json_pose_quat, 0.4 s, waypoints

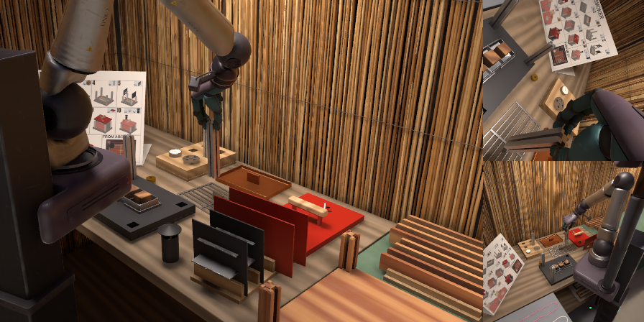R 413 -143 238, 26 -10 -96, 34 94 0, 16, tips 15 31 124, 25 62 125, 7 62 125, -10 42 56, -22 42 51. Base. Camera -674 -709 654, 84 38 -39, 41 -91 2
{"arm": {"position": [0.413, -0.143, 0.238], "rotation": [0.139, 0.169, 0.975, -0.025], "gripper": 0.016, "thumb": [0.015, 0.031, 0.124], "index": [0.025, 0.062, 0.125], "middle": [0.007, 0.062, 0.125], "ring": [-0.010, 0.042, 0.056], "little": [-0.022, 0.042, 0.051]}, "base": [0.000, 0.000, 0.000]}

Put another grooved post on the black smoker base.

{"arm": {"position": [0.351, -0.099, 0.195], "rotation": [0.138, 0.165, 0.976, -0.025], "gripper": 0.002, "thumb": [0.018, 0.058, 0.114], "index": [0.022, 0.047, 0.120], "middle": [0.005, 0.050, 0.120], "ring": [-0.010, 0.041, 0.058], "little": [-0.021, 0.040, 0.052]}, "base": [-0.001, 0.001, 0.000]}
